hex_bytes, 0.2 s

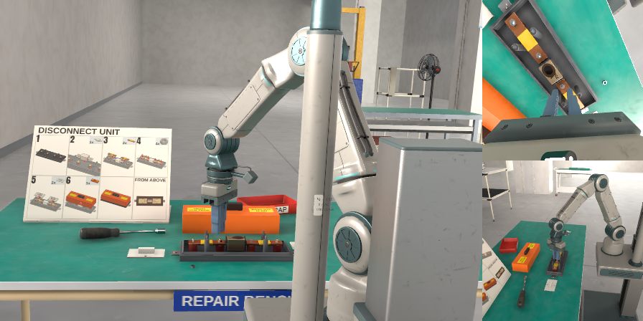R -42 420 1304, -1 100 0, -43 0 -91, 16. Base. Camera 1339, 1 18 98, 100 -4 0

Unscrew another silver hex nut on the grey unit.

7FE7FC88F80D8077F3DA9800800800
